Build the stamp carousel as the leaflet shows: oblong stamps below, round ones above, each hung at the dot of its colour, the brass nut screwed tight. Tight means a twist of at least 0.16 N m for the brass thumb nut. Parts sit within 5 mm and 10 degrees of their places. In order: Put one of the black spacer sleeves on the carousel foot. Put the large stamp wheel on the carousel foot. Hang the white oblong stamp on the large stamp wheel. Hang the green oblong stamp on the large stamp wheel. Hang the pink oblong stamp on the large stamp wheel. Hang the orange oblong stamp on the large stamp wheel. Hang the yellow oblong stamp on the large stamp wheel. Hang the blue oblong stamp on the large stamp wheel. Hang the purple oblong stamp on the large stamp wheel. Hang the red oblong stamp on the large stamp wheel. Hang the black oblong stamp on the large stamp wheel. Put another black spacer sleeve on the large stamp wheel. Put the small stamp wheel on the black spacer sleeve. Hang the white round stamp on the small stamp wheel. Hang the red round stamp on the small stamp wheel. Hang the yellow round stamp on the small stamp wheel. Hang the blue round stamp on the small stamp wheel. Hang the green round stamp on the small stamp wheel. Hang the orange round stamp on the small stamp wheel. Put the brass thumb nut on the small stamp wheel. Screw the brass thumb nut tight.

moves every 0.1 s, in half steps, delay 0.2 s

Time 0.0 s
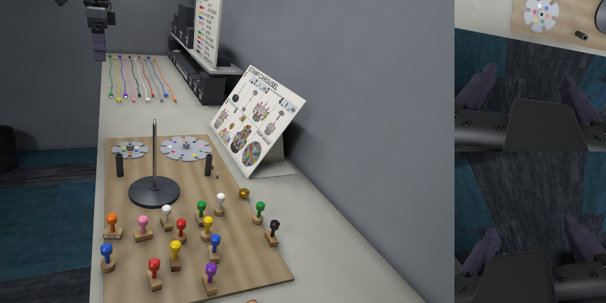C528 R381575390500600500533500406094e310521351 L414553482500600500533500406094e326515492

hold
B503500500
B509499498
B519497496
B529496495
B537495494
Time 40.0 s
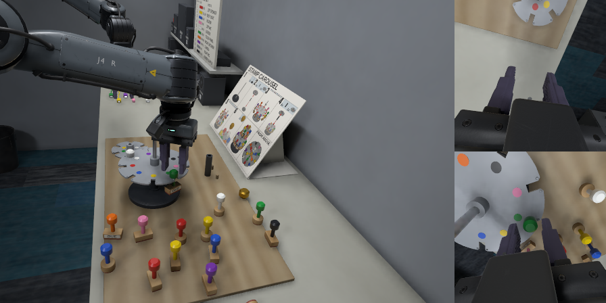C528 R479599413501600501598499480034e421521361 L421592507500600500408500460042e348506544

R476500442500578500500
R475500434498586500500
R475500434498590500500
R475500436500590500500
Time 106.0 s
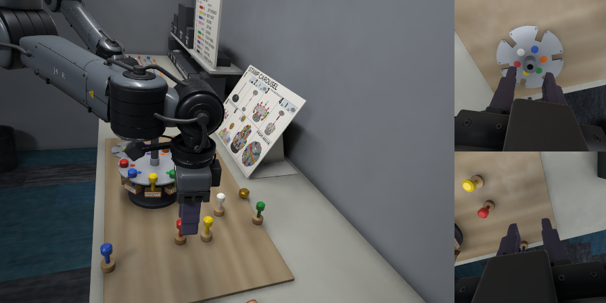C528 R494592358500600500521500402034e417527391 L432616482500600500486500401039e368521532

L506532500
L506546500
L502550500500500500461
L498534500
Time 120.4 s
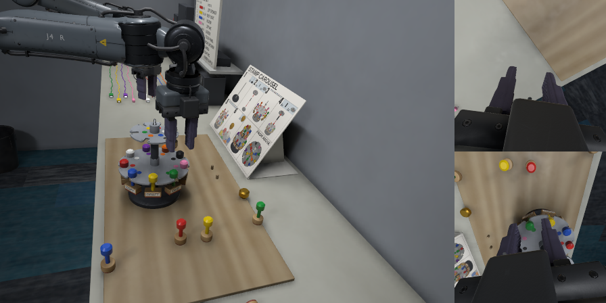C528 R487582391499600501415500447033e396524391 L440592514500600500453500412040e352516513

R511596461
R507592485
R502574496
R502550500
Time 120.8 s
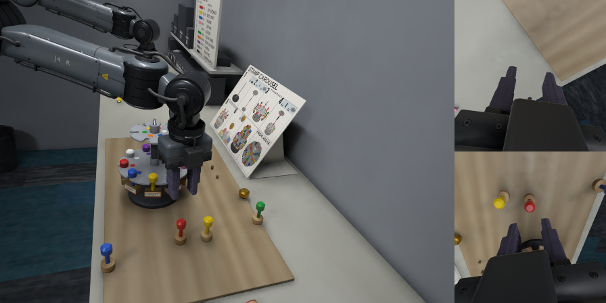C528 R488601384499600500416500445033e401525394 L440592514500600500453500412040e352516513

R500524500500498500500
R500508502
hold
hold
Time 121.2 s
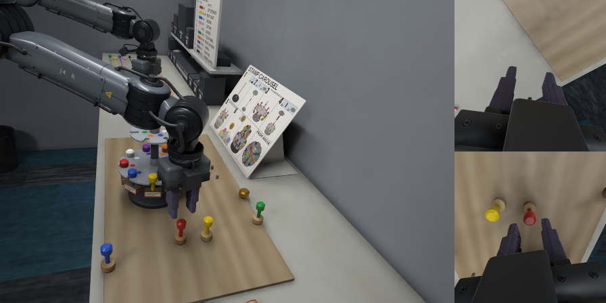C528 R489608384499600500417499445033e403525394 L440592514500600500453500412040e352516513

R502514500
R502532500
R500542500
R500542500500500498467e511502491
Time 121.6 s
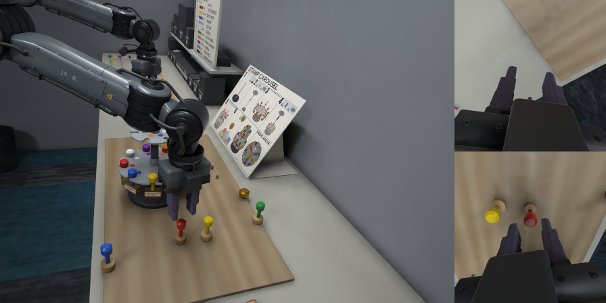C528 R489612384499600500417500445033e405526394 L440592514500600500453500412040e352516513

R500528500
R500510500
R500502502
hold
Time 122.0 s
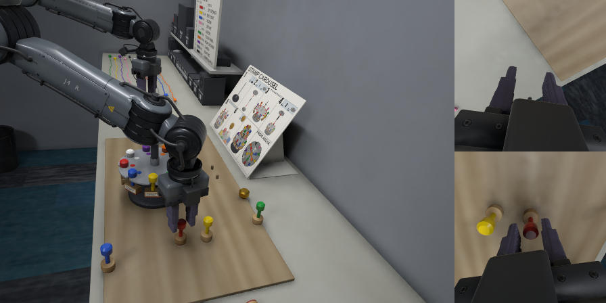C528 R489617384500600500417500445021e406526393 L440592514500600500453500412040e352516513

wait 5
R498502500
hold
hold
R498488500
R498470500
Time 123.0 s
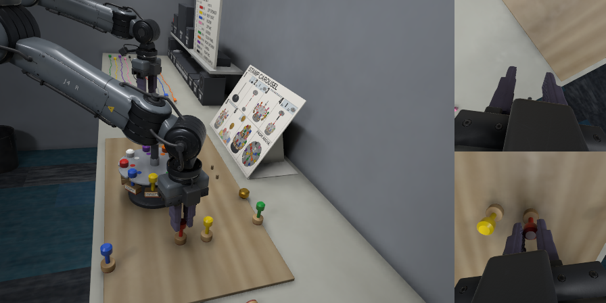C528 R489617384500600500417500445021e406526393 L440592514500600500453500412040e352516513

R500436502
R500402504
R499384520
R499380544
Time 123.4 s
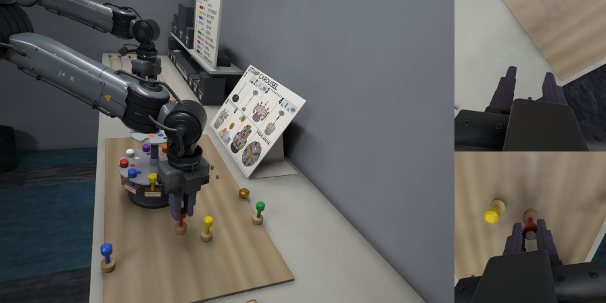C528 R489604385501600500417501444021e401525394 L440592514500600500453500412040e352516513

R497396576
R495420603
R492454619
R493482627
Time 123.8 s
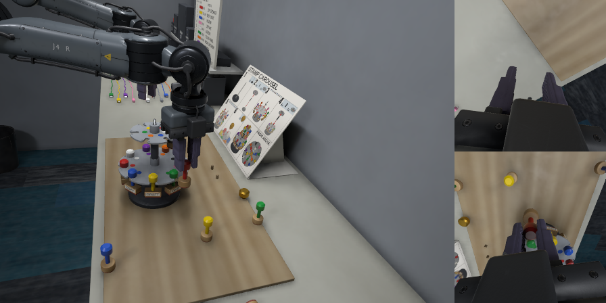C528 R488580403501600499417500445021e398524387 L440592514500600500453500412040e352516513

R493498629
R491500627
R475500622
R454500612
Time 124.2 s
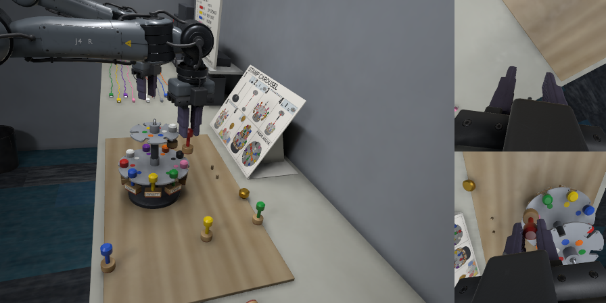C528 R485579431500600499417500445021e408526382 L440592514500600500453500412040e352516513

R434502585
R428500557
R444500532
R469502514500502502500
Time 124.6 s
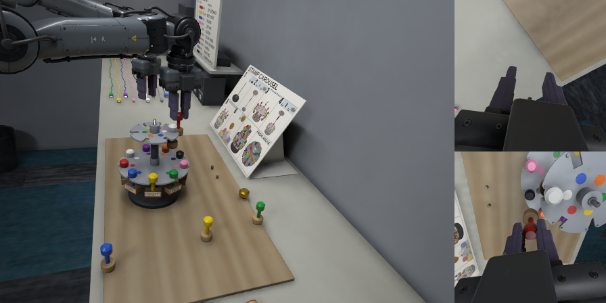C528 R473579447501600500417500444021e413526380 L440592514500600500453500412040e352516513

R488502505
hold
hold
hold
